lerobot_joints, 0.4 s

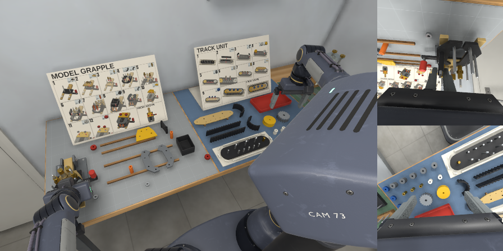R joints 0 12 -28 76 -12 84 -7, 410 -453 161, 0 0 -100, 34 94 0, 110. L joints -24 -19 -48 128 -19 16 -22, 397 382 97, 73 -1 -68, 1 100 0, 13. Torso joints 411. Base. Camera -43 204 749, 61 -29 -73, -39 -92 4
{"right_j1.pos": -0.2, "right_j2.pos": 12.3, "right_j3.pos": -28.3, "right_j4.pos": 76.4, "right_j5.pos": -11.9, "right_j6.pos": 83.5, "right_j7.pos": -6.7, "right_grip.pos": 100, "left_j1.pos": -23.9, "left_j2.pos": -19.2, "left_j3.pos": -47.9, "left_j4.pos": 127.7, "left_j5.pos": -19.2, "left_j6.pos": 16.2, "left_j7.pos": -22.4, "left_grip.pos": 12, "t1.pos": 410.6, "forward.pos": 0.0, "left.pos": 0.0, "turn_left.pos": 0.0}

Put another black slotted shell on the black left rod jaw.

{"right_j1.pos": -0.2, "right_j2.pos": 12.3, "right_j3.pos": -28.3, "right_j4.pos": 76.4, "right_j5.pos": -11.8, "right_j6.pos": 83.5, "right_j7.pos": -6.7, "right_grip.pos": 100, "left_j1.pos": -20.2, "left_j2.pos": -20.4, "left_j3.pos": -41.7, "left_j4.pos": 125.6, "left_j5.pos": -19.9, "left_j6.pos": 20.6, "left_j7.pos": -19.9, "left_grip.pos": 16, "t1.pos": 410.8, "forward.pos": -0.1, "left.pos": -0.2, "turn_left.pos": 0.0}
